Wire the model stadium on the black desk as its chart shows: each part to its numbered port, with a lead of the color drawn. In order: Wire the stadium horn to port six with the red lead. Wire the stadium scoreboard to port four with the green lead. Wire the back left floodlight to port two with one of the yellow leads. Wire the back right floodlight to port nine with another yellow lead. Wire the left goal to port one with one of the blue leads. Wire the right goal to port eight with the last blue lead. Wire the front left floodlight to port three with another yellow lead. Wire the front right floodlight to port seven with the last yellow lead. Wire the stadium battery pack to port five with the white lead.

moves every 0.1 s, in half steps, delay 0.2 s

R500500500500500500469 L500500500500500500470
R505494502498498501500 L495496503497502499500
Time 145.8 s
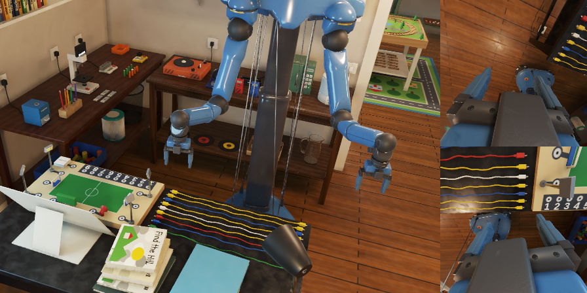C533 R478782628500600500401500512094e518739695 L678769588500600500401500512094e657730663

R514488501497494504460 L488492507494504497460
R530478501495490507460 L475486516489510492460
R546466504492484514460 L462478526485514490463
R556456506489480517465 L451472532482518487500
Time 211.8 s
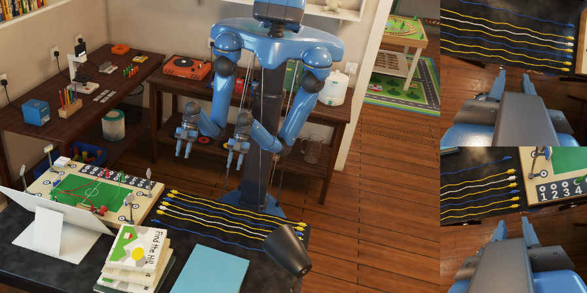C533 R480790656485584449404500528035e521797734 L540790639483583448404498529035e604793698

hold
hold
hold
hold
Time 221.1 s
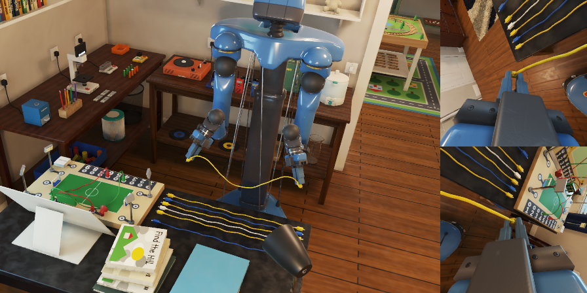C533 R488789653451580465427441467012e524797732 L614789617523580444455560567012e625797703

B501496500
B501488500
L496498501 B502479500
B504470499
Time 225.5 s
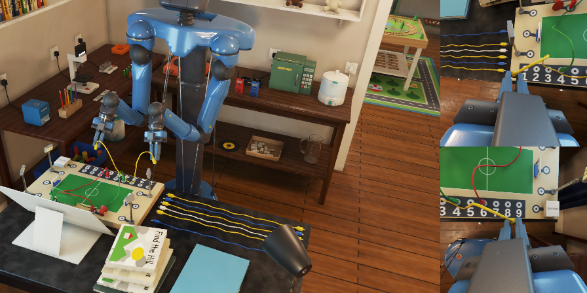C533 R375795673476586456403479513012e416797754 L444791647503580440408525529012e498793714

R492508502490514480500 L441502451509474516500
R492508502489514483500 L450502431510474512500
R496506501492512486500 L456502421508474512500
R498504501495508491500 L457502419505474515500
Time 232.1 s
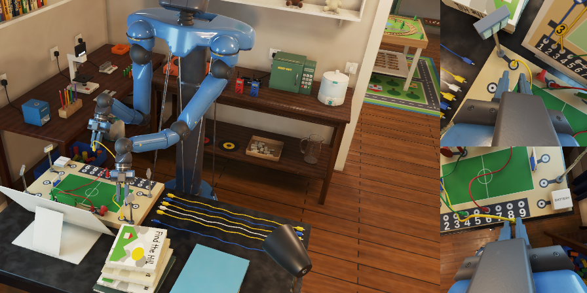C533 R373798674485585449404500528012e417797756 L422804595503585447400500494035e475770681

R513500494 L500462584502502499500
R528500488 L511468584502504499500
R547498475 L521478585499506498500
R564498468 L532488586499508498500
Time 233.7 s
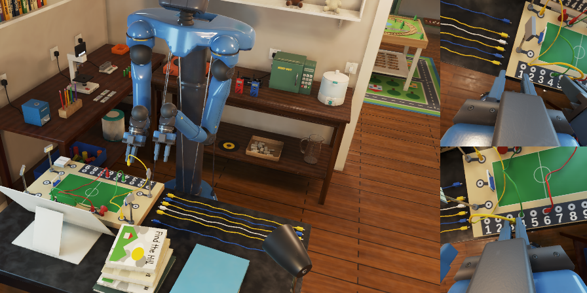C533 R423799648485585449404500528012e421796742 L461791646489584447402500520035e510796717

R536550475 L593496484501510498500
R521554481 L578498487500508500500
R512548490 L553498490500504500500
R505534496 L529498493499502498500
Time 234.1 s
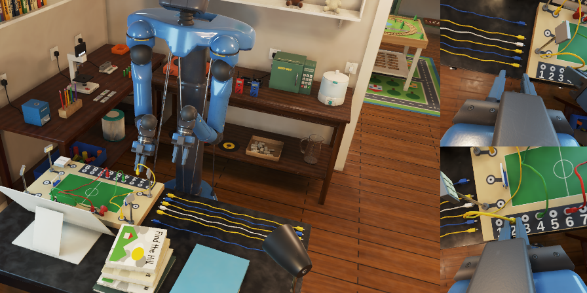C533 R432808642485585449404500528012e422795741 L481790642485585449404500528035e518797721

R502520499
R500510500 L502500499
R500504500
hold
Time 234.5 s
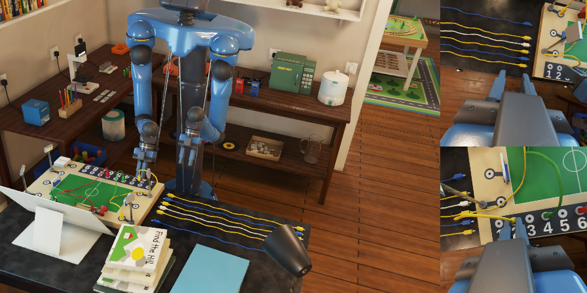C533 R432814642486585449404500528012e422796743 L484790642485585449404500529035e519797722

R500500500
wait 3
R500504500
R502508499
R502512499
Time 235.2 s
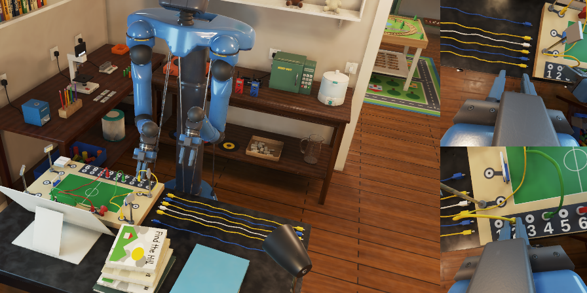C533 R432814642486585449404500528012e422796743 L485790642485585449404500529035e519797722

R502514499500502500500
R500516500
R500518500
R500518500
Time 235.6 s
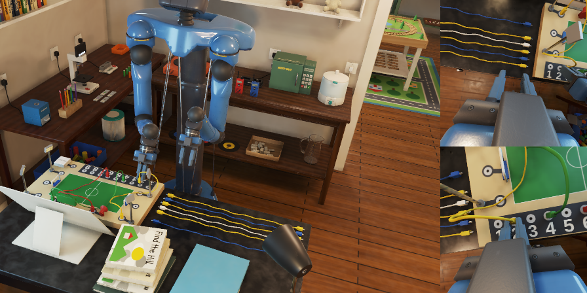C533 R433817641485585449404500529012e422796743 L485790642485585449404500529035e519797722

R498520501
R498524501
R498526501
hold
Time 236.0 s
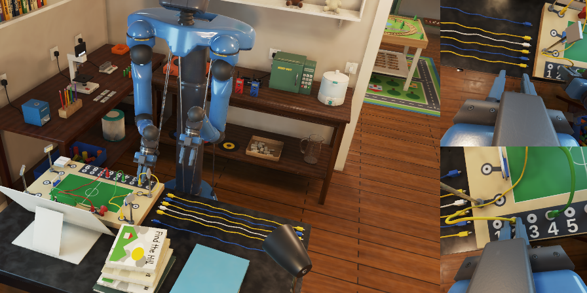C533 R433819642485584448404501529012e422796745 L485790642485585449404500529035e519797722

hold
R498512501
R498506501
R498502501
R498496501
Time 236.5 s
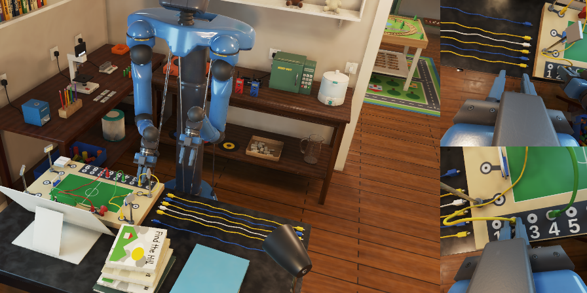C533 R433820641485584448404501528012e422796745 L485790642485585449404500529035e519797722

hold
hold
R499496502498500501510
hold
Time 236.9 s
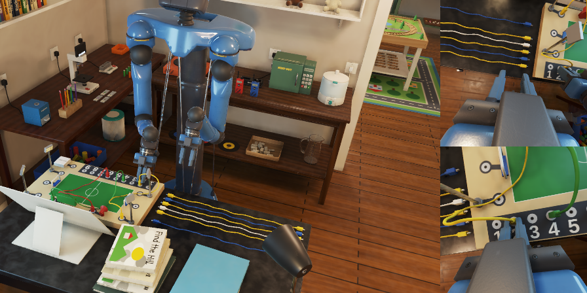C533 R433820641486585449404500528012e422796744 L485790641485585449404500529035e519797722

hold
hold
R502498499
R503492503
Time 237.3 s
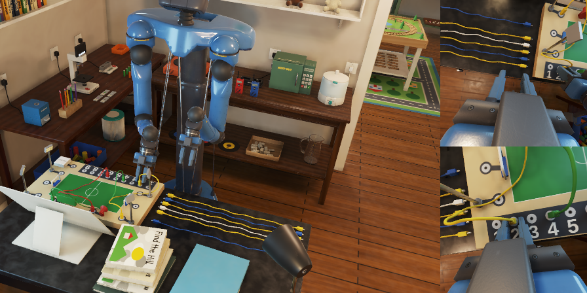C533 R433820642485585449404501528022e422796745 L484790642485585449404500529035e519797722

R502484508
R505470515
R507456523500500500507
R504448528
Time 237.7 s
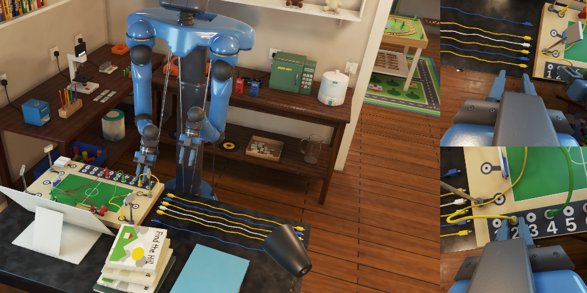C533 R433817643485585449404500528022e422796745 L485790642485585449404500529035e519797722

R500444529500500500513
R493440533
R486438538
R482440537498500501500
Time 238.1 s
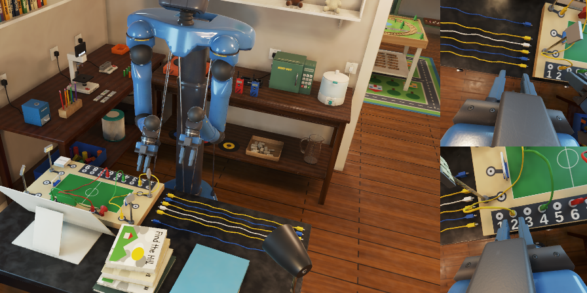C533 R434805649486584448404501528029e422796745 L485790642485585449404500529035e519797722

R483446534
R487460525498502501500
R490474516
R496488507
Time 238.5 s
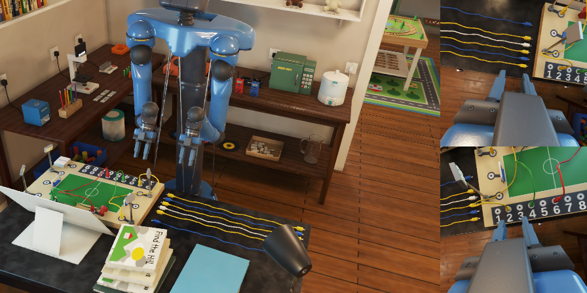C533 R430793657486584447404501528035e422796746 L485790642485585449404500529035e519797722

hold
hold
hold
R500498500 B500504500
